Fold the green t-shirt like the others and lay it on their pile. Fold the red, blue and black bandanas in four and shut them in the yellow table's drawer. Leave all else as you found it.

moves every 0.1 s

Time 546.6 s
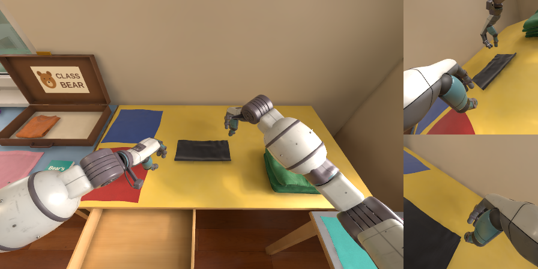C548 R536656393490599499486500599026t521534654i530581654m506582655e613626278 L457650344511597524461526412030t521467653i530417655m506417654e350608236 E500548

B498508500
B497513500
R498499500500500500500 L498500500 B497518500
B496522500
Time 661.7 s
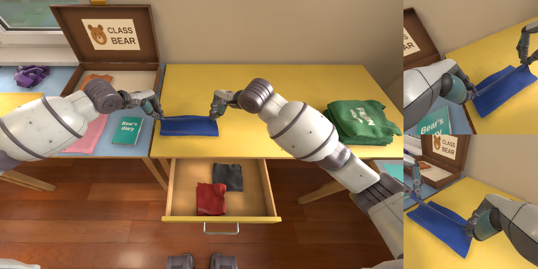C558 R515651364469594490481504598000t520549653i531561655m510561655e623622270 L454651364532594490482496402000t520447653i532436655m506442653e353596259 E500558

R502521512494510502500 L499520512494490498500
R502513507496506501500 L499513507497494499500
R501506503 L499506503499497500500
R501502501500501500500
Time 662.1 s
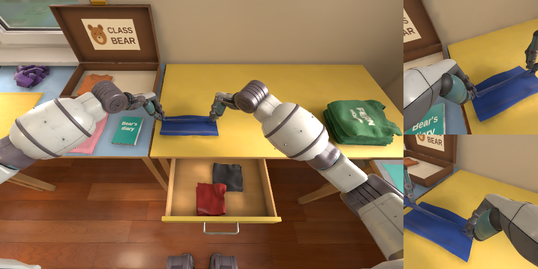C558 R515657367465593486490511599000t520548653i531561655m510561655e619625270 L454657367535593487492490401000t520447653i532436655m506442653e356600261 E500558

hold
R501500500 L500500500500500500500
hold
hold
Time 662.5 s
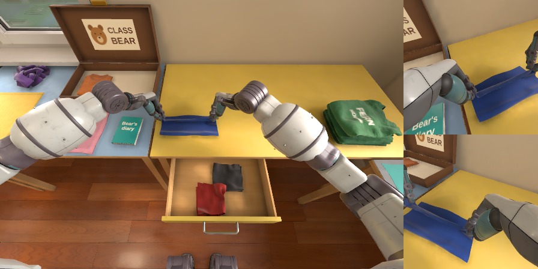C558 R515657368465593487491510599000t520548653i531561655m510561655e619625270 L454657368535593487492490401000t520447653i531436655m506442653e356600261 E500558

hold
hold
hold
hold
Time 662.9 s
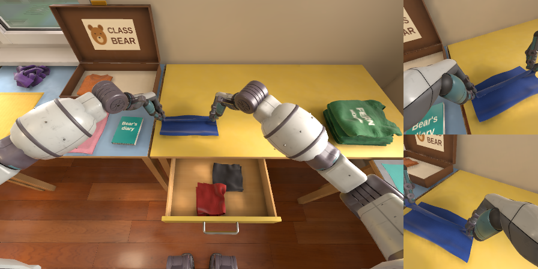C558 R515657368465593487491510599000t520548653i531561655m510561655e619625270 L454657368535593487492490401000t520447653i531436655m506442653e356600261 E500558

hold
hold
hold
hold
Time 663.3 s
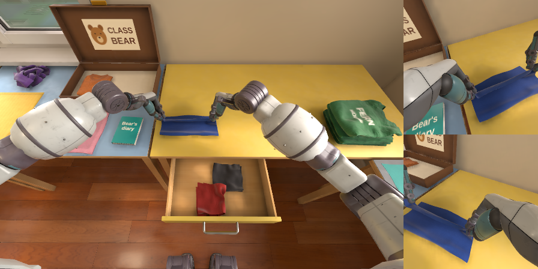C558 R515657368465593487491510599000t520548653i531561655m510561655e619625270 L454657368535593487492490401000t520447653i531436655m506442653e356600261 E500558

hold
R501504503495502500500e498497507 L499504502496499500500
R501509505491503500500 L499508503491498500500
R501512508488503500500 L499512505488497500500
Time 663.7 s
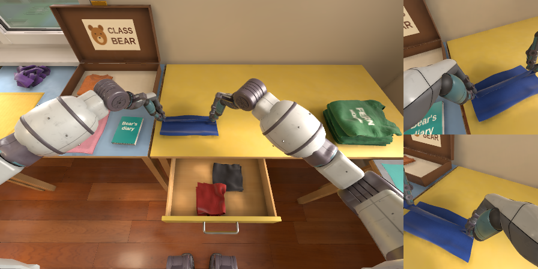C558 R515660369465592481493518598000t520549653i531561655m510561655e618624273 L454659368536591481494482402000t520447653i531436655m506442653e358601263 E500558

R501512507488503500500 L499512505489497500500
R501508506491503500500 L499509503491497500500
R501505503494502500500 L499505502494498500500
hold
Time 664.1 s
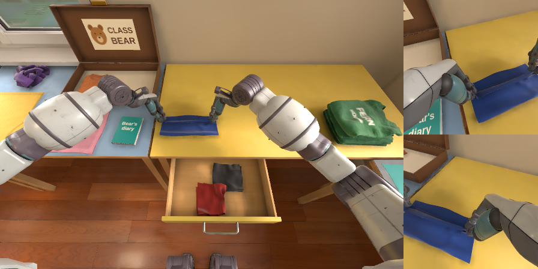C558 R515663370464589471496529596000t520549653i531562655m510561655e614624276 L454663369537589472497471404000t520447653i531436655m506442653e361602267 E500558

R501501500
hold
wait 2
R501500502t505530487i498480491m497490494 L500500501t505472487i497520491m501506496
R501499503t503513495i499496498m497502498 L500500502t503490495i498504498m500494499
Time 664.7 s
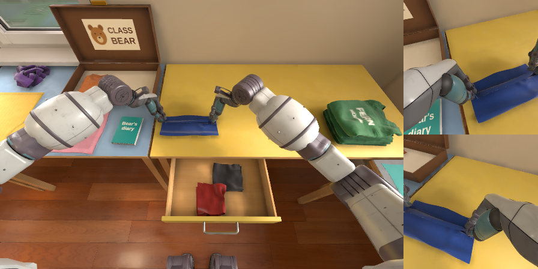C558 R515663370464589471496529596000t519549653i530562655m507560654e614624277 L454663369537589472497471404000t520447653i532436655m507441653e361602267 E500558

R501499503t502493499i500513500m498515500 L500500503t501511500i499490500m499478504
R501500503t502486501i500518500m500515500 L499500503t501518501i499483501m499475504
R501500504t502483501i499517499m500517500 L499500503t502521501i498480500m500485501
R500499504t500490501i500510500m500509501 L500499503t501512501i499490499m500496498
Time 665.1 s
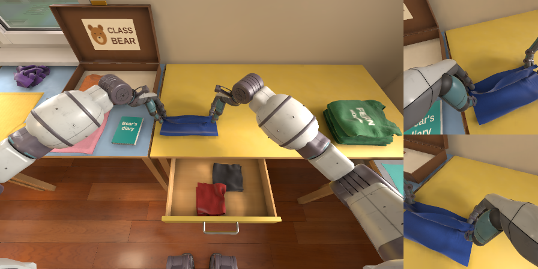C558 R515663372464589471496529596024t521535653i530580654m506579654e614624277 L454663370537589472497471404026t521465653i530417656m506419655e362602268 E500558

R500499503t500497500i500503500 L500500503t500503500i499498498
R500500503 L500500503i500502499
R499500503t500501500 L500500503
R499499503 L500499503
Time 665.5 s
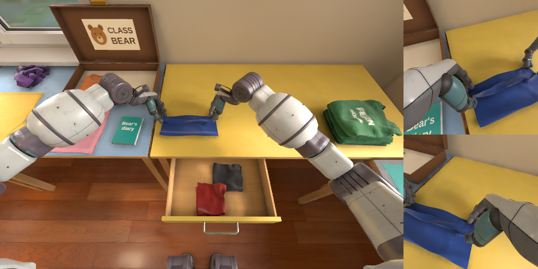C558 R515663373464589471496529596027t521534653i530582655m506582655e613624278 L454663372537589472497471404026t521466653i530418654m506419654e362603269 E500558

R500499503 L500500503
R500500503 L500500503
hold
hold
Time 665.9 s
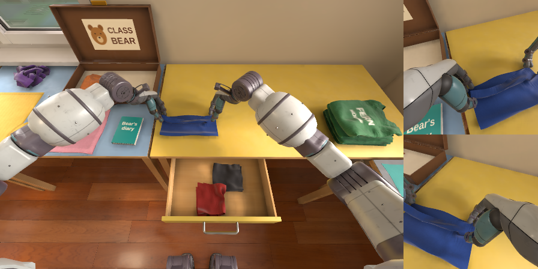C558 R515663374464589471496529596026t521535653i530582655m506582655e612624279 L454663373537589472497471404026t521466653i530418654m506419654e363603270 E500558

R501500500
hold
hold
hold
R498502501505500498500 L502502502505500502500
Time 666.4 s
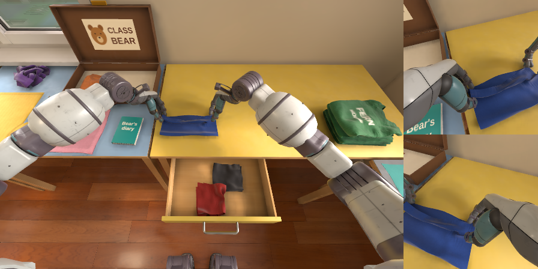C558 R515663374464589471496529596026t521535653i530582655m506582655e613624279 L454663373537589472497471404026t521466653i530418654m506419654e363603270 E500558

R495504503511499496500 L504504504510501504500e498501496
R494504505513499495500 L505504506513501505500
R495502508513499495500 L504501509513501505500
R496501511509499496500 L504501513509501504500
